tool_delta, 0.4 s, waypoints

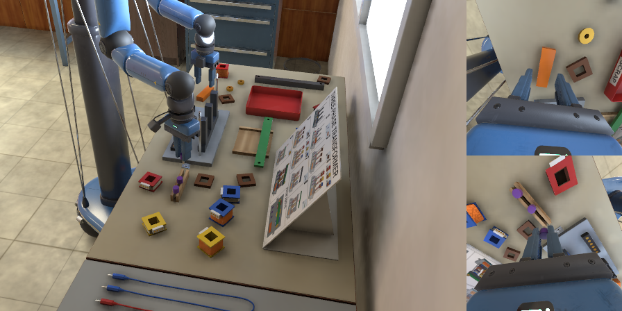R -114 796 1043, 1 100 -1, -77 1 64, 16. L -76 828 1545, 0 100 0, 91 0 -41, 47. Base. Camera 1672, 2 61 79, 100 -4 0

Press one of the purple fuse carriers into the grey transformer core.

R462525415504500500484 L500500500
